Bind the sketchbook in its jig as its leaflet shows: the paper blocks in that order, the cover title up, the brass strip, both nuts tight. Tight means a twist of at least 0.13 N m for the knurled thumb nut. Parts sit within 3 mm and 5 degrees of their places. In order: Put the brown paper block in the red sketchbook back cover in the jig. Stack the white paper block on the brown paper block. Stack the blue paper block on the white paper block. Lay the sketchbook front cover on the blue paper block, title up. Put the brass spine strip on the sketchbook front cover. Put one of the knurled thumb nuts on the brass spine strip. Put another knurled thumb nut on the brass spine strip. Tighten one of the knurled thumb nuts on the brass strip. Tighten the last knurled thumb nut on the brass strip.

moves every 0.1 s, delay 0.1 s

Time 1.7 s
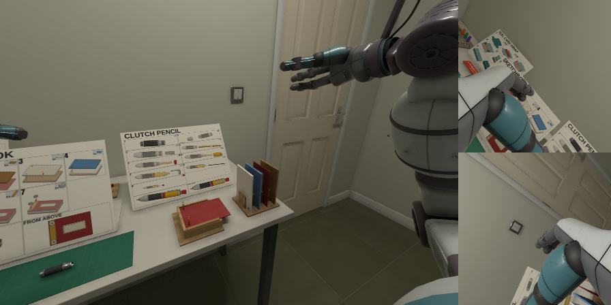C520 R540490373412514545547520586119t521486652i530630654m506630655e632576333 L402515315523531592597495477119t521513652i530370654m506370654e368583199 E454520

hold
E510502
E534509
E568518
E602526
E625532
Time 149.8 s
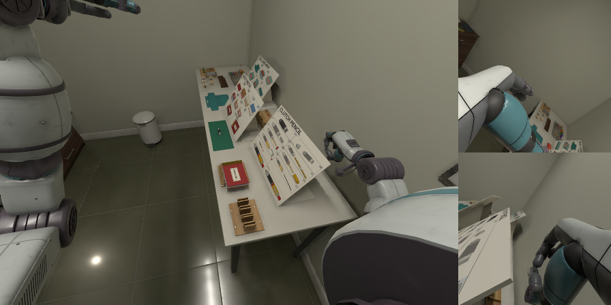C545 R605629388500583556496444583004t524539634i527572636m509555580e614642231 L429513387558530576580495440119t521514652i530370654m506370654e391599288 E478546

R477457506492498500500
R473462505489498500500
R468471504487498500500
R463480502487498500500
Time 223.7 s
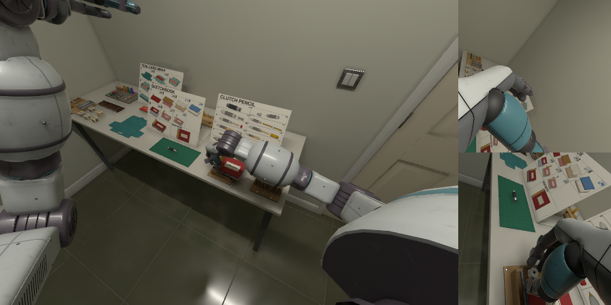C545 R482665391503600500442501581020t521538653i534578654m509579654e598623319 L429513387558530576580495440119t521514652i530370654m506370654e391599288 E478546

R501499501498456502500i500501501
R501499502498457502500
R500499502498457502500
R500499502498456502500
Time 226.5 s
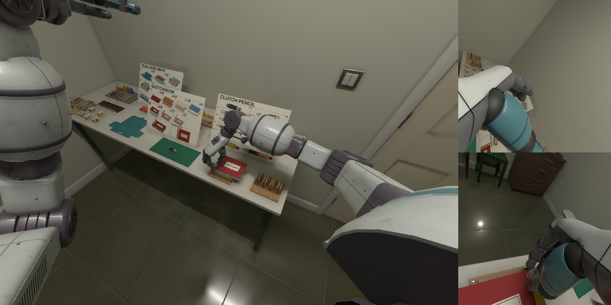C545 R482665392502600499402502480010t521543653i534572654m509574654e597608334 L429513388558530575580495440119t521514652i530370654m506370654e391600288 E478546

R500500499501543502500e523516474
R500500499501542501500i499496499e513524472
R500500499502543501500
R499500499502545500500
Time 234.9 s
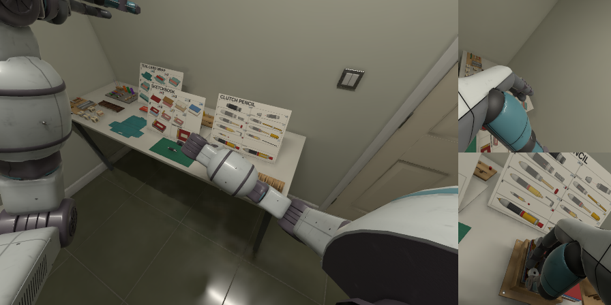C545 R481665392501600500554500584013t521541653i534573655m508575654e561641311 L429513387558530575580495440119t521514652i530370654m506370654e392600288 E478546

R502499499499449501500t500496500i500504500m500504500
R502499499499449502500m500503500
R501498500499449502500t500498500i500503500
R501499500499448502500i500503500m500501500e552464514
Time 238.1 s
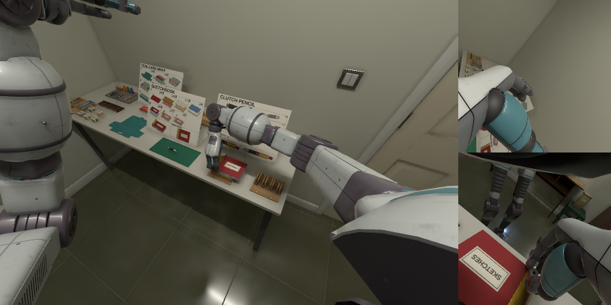C545 R482666392501600500469500405013t522540653i534573655m509573655e567601348 L429513388558530575580495440119t521514652i530370654m506370654e391600288 E478546

R500501500500501501500t500508498i499496499m499496498
Rt501519493i498492496m499492495
R500501501500501500500t503529489i497488494m499487493
R500501500500501500500
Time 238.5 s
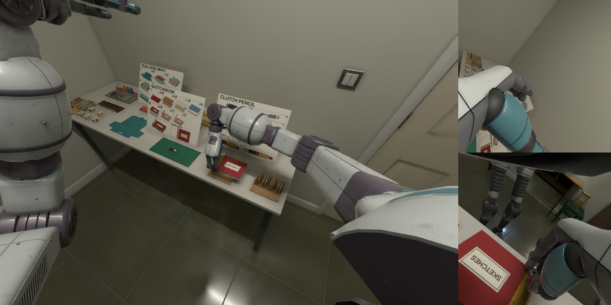C545 R482666392500600500468500405009t522542652i534572655m509572654e568601348 L429513388558530575580495440119t521514652i530370654m506370654e391600288 E478546

R500500500500503500500t503527490i497485494m499487494
R500500499500509500500
R500500499500514500500
R501500500500516500500
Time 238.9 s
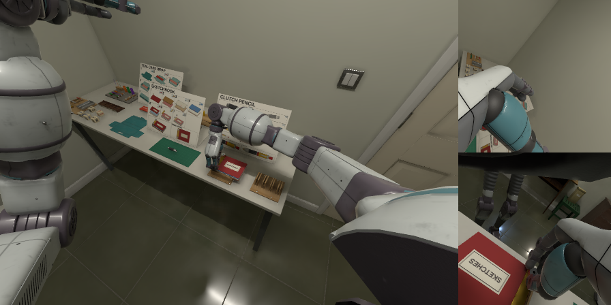C545 R482666392501600500461500408008t522543653i534571654m509571654e569602347 L429513388558530575580495440119t521514652i530370654m506370654e392600288 E478546

R501500500500516501500
R500500500500516501500
R500500500500516501500
R500500500500516500500e518503494
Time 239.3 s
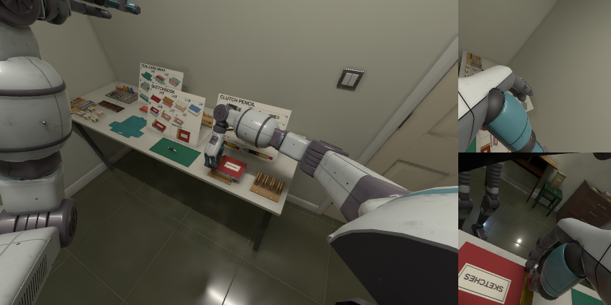C545 R482666392500600499441500419008t520543652i534570654m509571654e575604345 L429513388558530575580495440119t521514652i530370654m506370654e391600288 E478546

R501500500500516500500
R501500500500516501500
R500500500500516501500
R500500499500516501500t506527490
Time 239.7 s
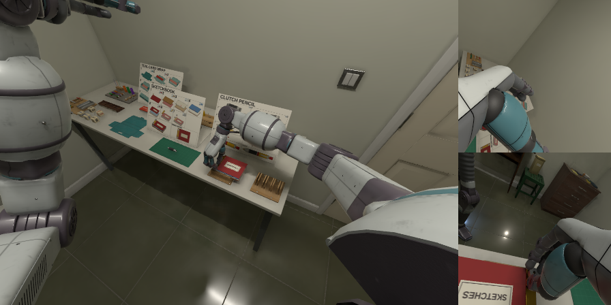C545 R482665392500600499425500434008t520543652i534570654m509571654e582605342 L429513387558530575580495440119t521514652i530370654m506370654e392599288 E478546

R500500499500516500500
R501500500501516500500
R500500500501516501500
R500500500500516501500
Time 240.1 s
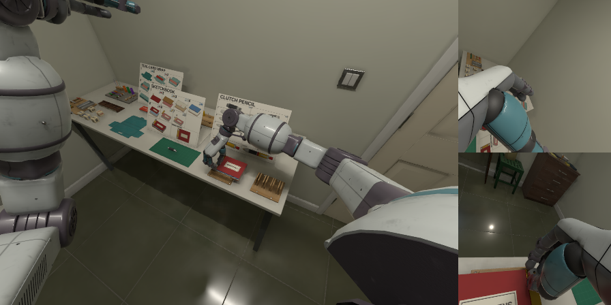C545 R482665392501600500412501452007t520543653i534570654m509571654e588607339 L429513387558530575580495440119t521514652i530370654m506370654e391599288 E478546

R500500499500516501500
R500500499500516500500
R500500499500514500500
Rt507527490e508498496
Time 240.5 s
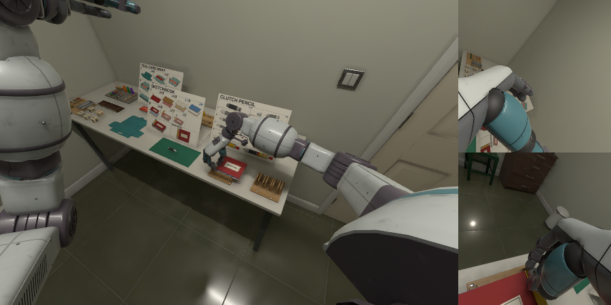C545 R482666391501600499404500473007t520543653i534570654m509571654e593608335 L429513387558530575580495440119t521514652i530370654m506370654e391599288 E478546

hold
hold
R500501500500500500500
R500500500
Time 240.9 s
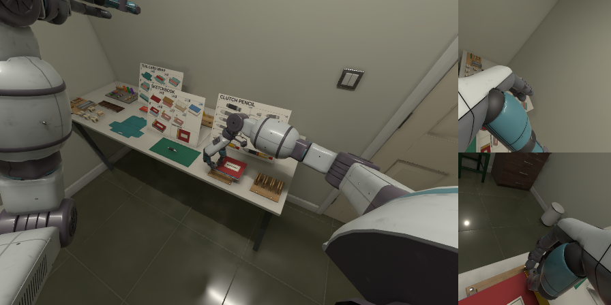C545 R482666392500600499403500477007t521543653i534570654m509571654e595608335 L429513388558530575580495440119t521514652i530370654m506370654e391600288 E478546

Rt505523492i497488496m499490496
Rt502510497i499495498m500496498
R500500500500499500500t500499500i500500499m501500500
R500500500500498500500i500501500m500501500
R500500500500497500500t500499500
R501500499500497500500i500501500m500501500
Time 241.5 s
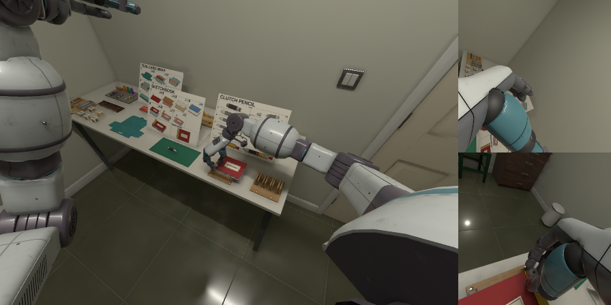C545 R482666392500600500403500476011t521541653i535572654m509573654e595608335 L429513388558530576580495440119t521514652i530370654m506370654e391600288 E478546

R500500499500496500500t500498500i500502500m500502500
R500500500500484500500t500495500i500506500m500506500
R500499500500467500500t501494500i499507500m500507500
R499498501500456500500t501497500i499505500m500507500
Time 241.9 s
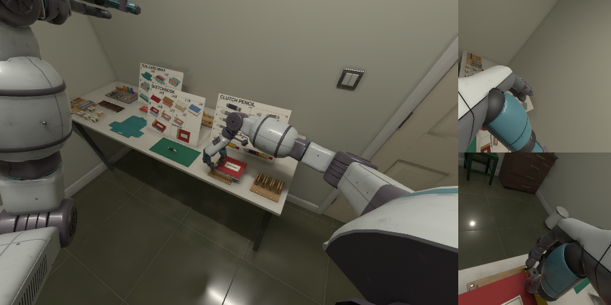C545 R482666392500600500406500466016t521539653i535575654m509576654e592608336 L429513388558530575580495440119t521514652i530370654m506370654e391600288 E478546

R498498502500453499500i499502500m500502500
R498500501499452498500t500501500
R499501501499453498500m500498500
R500501500499467499500
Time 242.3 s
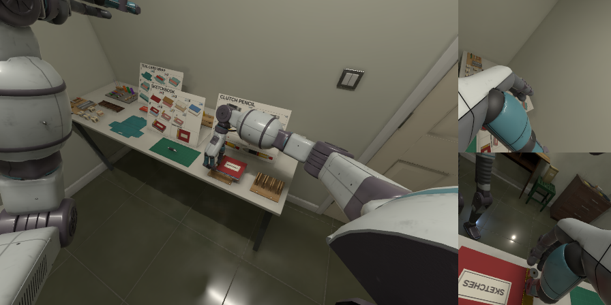C545 R482666392499600500444500417024t521536653i534580654m509581654e576604344 L429513388558531576580495440119t521514652i530370654m506370654e391599288 E478546

R500500500500485499500
hold
Rt500500501
hold
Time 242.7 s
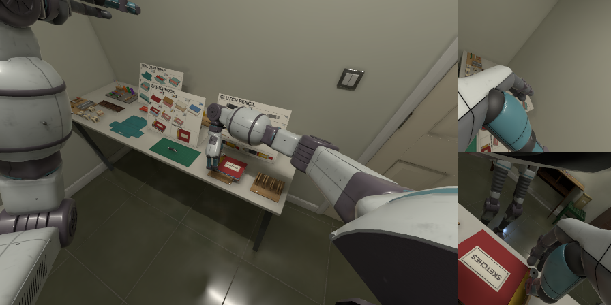C545 R482666392499600500471500404023t521537653i534580654m509579654e568601348 L429513388558530575580495440119t521514652i530370654m506370654e392600288 E478546

Rt500501500i500498500m500498500
R499501500t500504500i500496500m500495500
R499501500500501499500t500506500i500496500
Ri500495500m500495500
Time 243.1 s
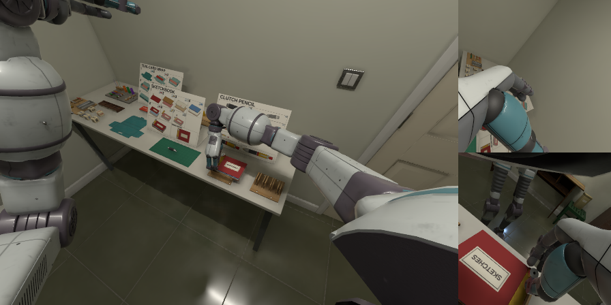C545 R482666392500600500470500404020t522537653i534578654m509578654e567601348 L429513388558530576580495440119t521514652i530370654m506370654e391600288 E478546

R500501500500501500500t500505500i500495500m500495500
Rt500500499i500495500m500495500
R500501500499501500500t500505499i499499500m500499500
R500502500499501500500t501516495i499495498m500495497
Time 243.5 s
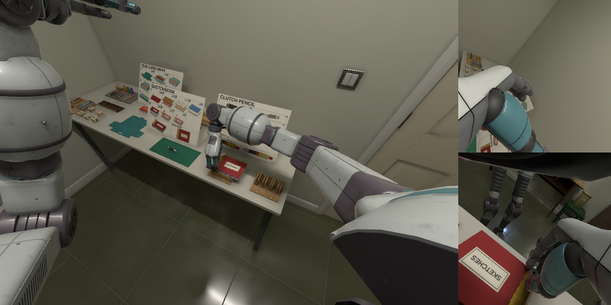C545 R482665392501600500469500405012t522540654i534573655m509573655e567601348 L429513388558530575580495440119t521514652i530370654m506370654e391600288 E478546

R500501501500501500500t503527491i498491496m499490495
R500501500500501500500t503531488i498487495m499487493
R500501500500504500500
R500501499500509500500i497487495m499487494e510501498
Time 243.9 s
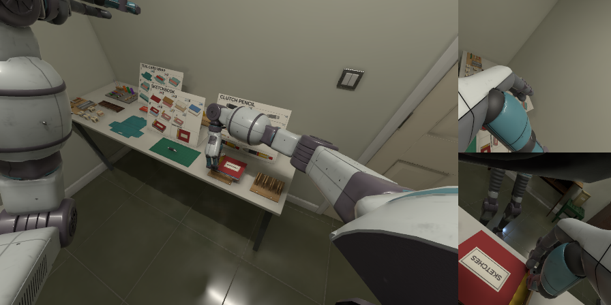C545 R482666392501600500468500405008t521543653i534572654m509572654e567601348 L429513388558530575580495440119t521514652i530370654m506370654e391600288 E478546

R500501499500514501500t504528489
R501500499500516501500
R500500499500516501500
R500501499500516500500
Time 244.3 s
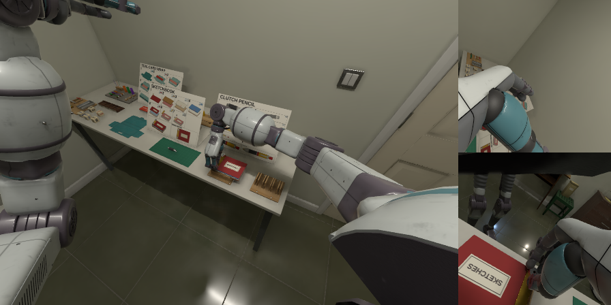C545 R482666392501600500451500413008t520544653i534572654m508571654e573603346 L429513387558530575580495440119t521514652i530370654m506370654e391600288 E478546

R500501499500516500500
R500501499500517501500
R500501499500517501500
R500500499500517501500
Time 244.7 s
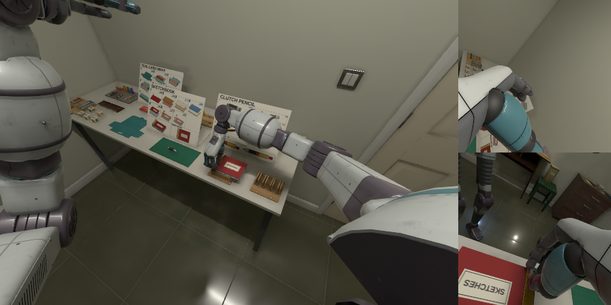C545 R482666392501600500435501424007t519544653i534572654m508572654e578604344 L429513387558530575580495440119t521514652i530370654m506370654e391600288 E478546

R499501500500516501500
R499501500500516501500t508528489
R500500500500516500500e517501493
R500500499500517500500
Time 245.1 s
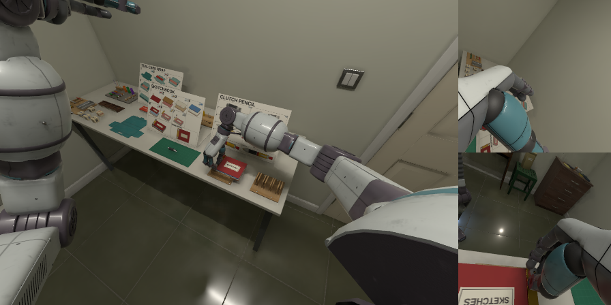C545 R482666392501600500420500440007t519544653i534571654m508572654e584606340 L429513387558530575580495440119t521514652i530370654m506370654e391600288 E478546

R500500499500517501500
R500500499500516501500
R500500499501516501500
R499500500501516501500
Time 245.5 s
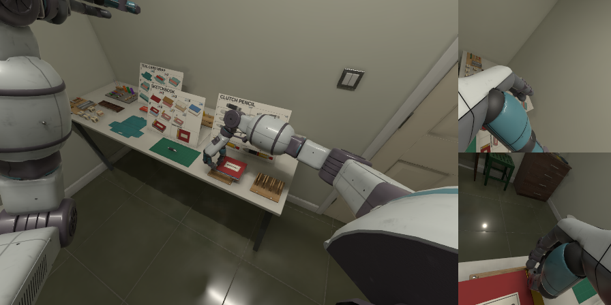C545 R482666391501600499408500460007t519544653i534572654m508572654e591607337 L429513387558530575580495440119t521514652i530370654m506370654e391599288 E478546

R499500500500514501500
R500500500500508500500
R500500500500503500500
hold
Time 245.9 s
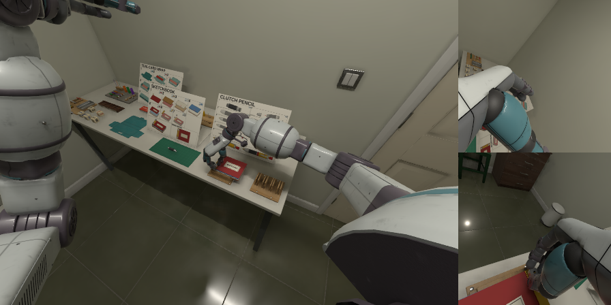C545 R482666392500600499403500477007t519544653i534572654m508572654e595608335 L429513387558530575580495440119t521514652i530370654m506370654e391599288 E478546

hold
R500500500500499500500t507524491i498489496m500489495
Rt503510497i499495498m500495498
R500500500500498500500t500499500i499500500m499500500
R500501500500498500500i500501500m500501500
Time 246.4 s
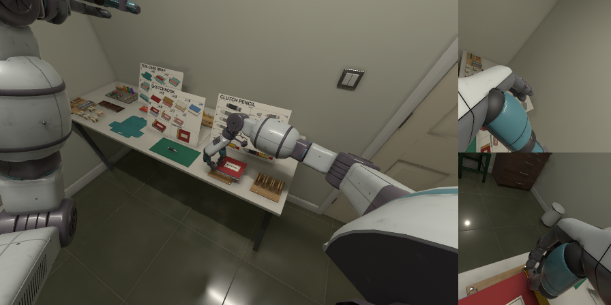C545 R482666392500600499403500476008t520543653i534572654m508572654e595608335 L429513387558530576580495440119t521514652i530370654m506370654e391599288 E478546

R500501500500497500500
R500500500500495500500t501500500i500501500m500501500
R500500500500480500500t500498500i500502500m500502500
R500499500500464499500t501494500i499506500m500506500
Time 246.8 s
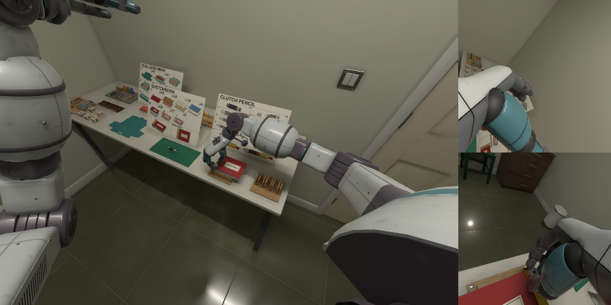C545 R482666392500600500404500472012t519542653i534574654m508574654e594608335 L429513387558530576580495440119t521514652i530370654m506370654e391599288 E478546

R499499501500455499500t501494500i499507500m501507500
R498498501499453499500t502496500i500504500m502506500
R498500500499452499500t501499500m501502500
R499501500499455499500m501499500e454483521
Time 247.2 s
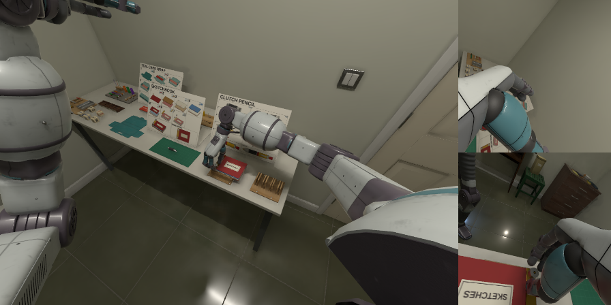C545 R482665392500600500433500426024t520536653i533580654m508580654e580605343 L429513387558531576580495440119t521514652i530370654m506370654e391599288 E478546

R500501501500470498500
Rm500499500
hold
R500500500
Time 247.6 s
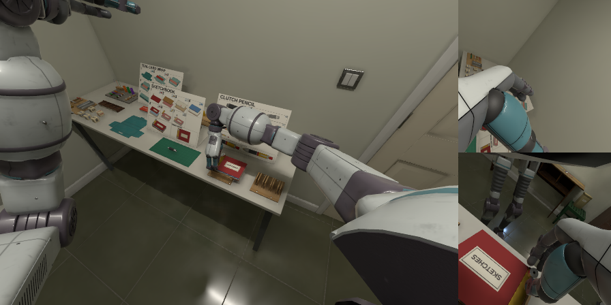C545 R482666392500600500471500404023t521536653i534580654m509580654e568600348 L429513388558530576580495440119t521514652i530370654m506370654e392600288 E478546

R500500500499500500500t501500500
hold
Rt501501500
Rt501503500i500498500m500497500
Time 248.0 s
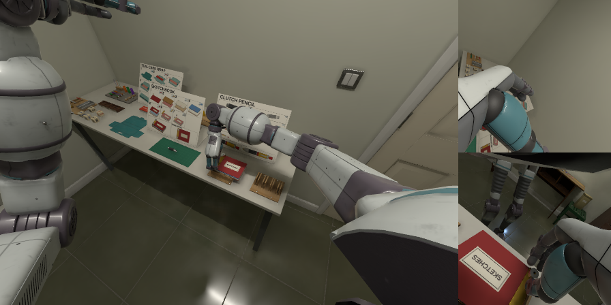C545 R482666392500600499471499404023t521536653i534580654m509580654e567600348 L429513388558530576580495440119t521514652i530370654m506370654e391600288 E478546

R500501500500501500500t500504500i500496500m500495500
Rt500504500
R500501500500501500500t500504500i500496500m500495500
R500501500500501500500t500504500i500496500m500495500
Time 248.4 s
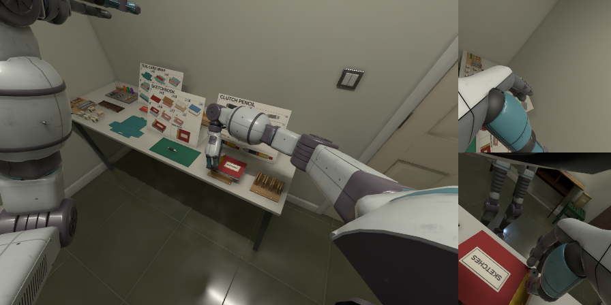C545 R482666392500600499470500405017t521539653i534577654m509576654e567600348 L429513388558530576580495440119t521514652i530370654m506370654e391600288 E478546

Rt500504500i500496500m500499500
R500501500500501500500t500499500i500496500m500501500
Ri500498500
R500501500500501500500t501511497i499496499m499493498
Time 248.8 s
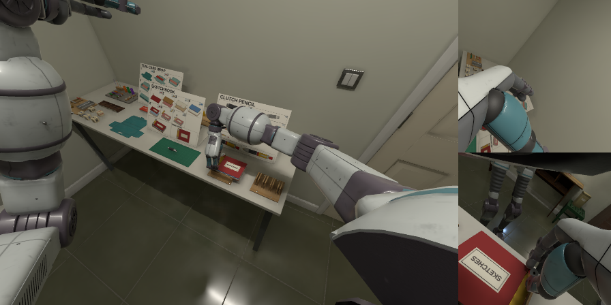C545 R482666392501600500469500405013t521540654i534573655m509574655e568600348 L429513388558530575580495440119t521514652i530370654m506370654e391600288 E478546

Rt502523493i498492497m499488495
R500501501500505501500t504531489i497488495m499485493
R500501500500510501500t503526490m499487494
R501501500500515500500t503528489i498488495m499486493
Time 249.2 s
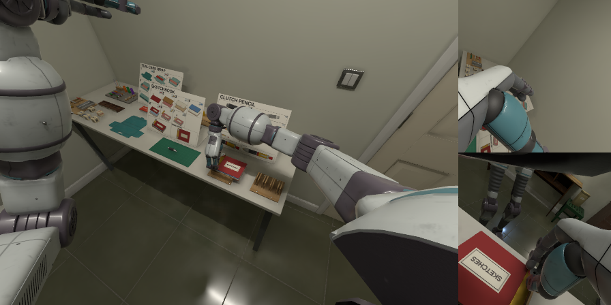C545 R482666392501600500466500406009t521543653i534572654m509573654e568601348 L429513388558530575580495440119t521514652i530370654m506370654e391600288 E478546

R500501499500516500500t503527489
R500500499500516500500
R500500499500516501500
R500500499500516501500
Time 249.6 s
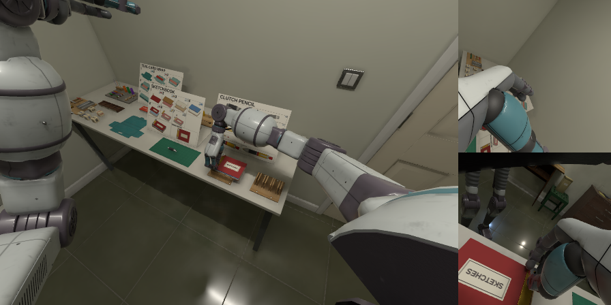C545 R482666392501600500445500417007t519544652i534571654m508573654e575603345 L429513388558530575580495440119t521514652i530370654m506370654e391600288 E478546

R500500499500516501500
R500500499500516500500
R500500499500517500500t508526490
R500500499500517501500
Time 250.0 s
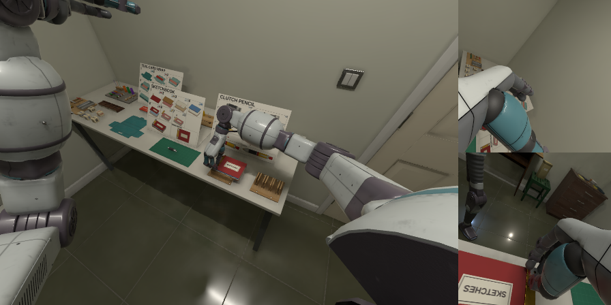C545 R482666392501600500430500429007t517544652i534570654m508573654e580605343 L429513387558530575580495440119t521514652i530370654m506370654e391600288 E478546

R500500499500516501500e518502493
R500500499500516501500
R499500499500516500500
R500500499500516501500t510526490
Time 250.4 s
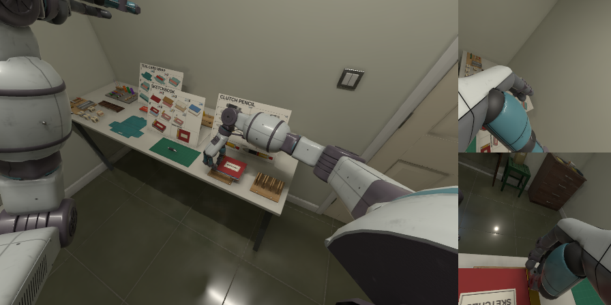C545 R482666392501600500416500446006t518544652i535570653m508572654e587606340 L429513387558530575580495440119t521514652i530370654m506370654e391600288 E478546

R500500499500516501500
R500500499500516501500
R500500499500516500500
R499500499501513500500
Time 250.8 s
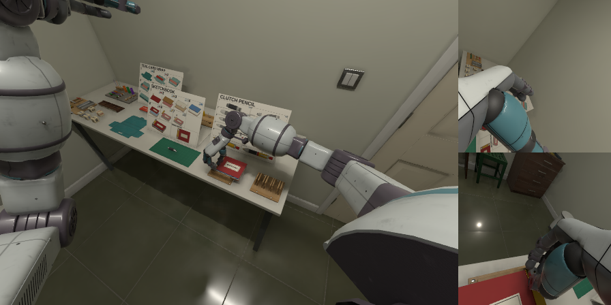C545 R482666392500600499406500466006t518544652i535570654m508572654e592607336 L429513387558530575580495440119t521514652i530370654m506370654e391599288 E478546

hold
Rt510526490i496488495
hold
hold
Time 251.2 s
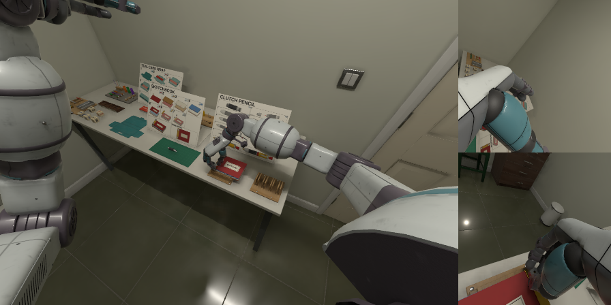C545 R482666392500600500403500477006t518544652i534570654m508572654e595608335 L429513387558530575580495440119t521514652i530370654m506370654e391599288 E478546

Rt506514496i499494498m500493497
R500500500500499500500t500501500i501500500m500499500
R500500500500498500500t500499500m500501500
R500500500500497500500i500501500
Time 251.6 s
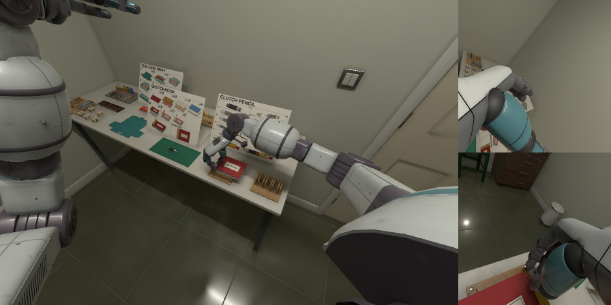C545 R482666392500600500403500477008t518543653i535571654m508573654e595608335 L429513387558530576580495440119t521514652i530370654m506370654e391599288 E478546

R500501500500497500500m500501500
R500500500500495500500t501500500i499501500m500501500
R500500500500480500500t501496500i500505500m500505500
R499499501500464499500t502494500i500507500m500506500
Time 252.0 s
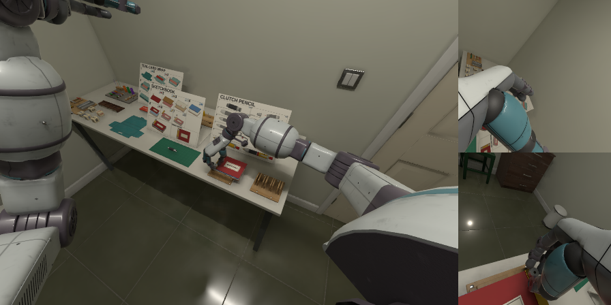C545 R482666392500600500404500472011t518542653i535573654m508575655e594608335 L429513387558530576580495440119t521514652i530370654m506370654e391599288 E478546

R498498501499455499500t503495500i499508500m501506499
R498498501499453499500i499503501m501502500
R499501501499452499500
R499502501500455499500e455484521
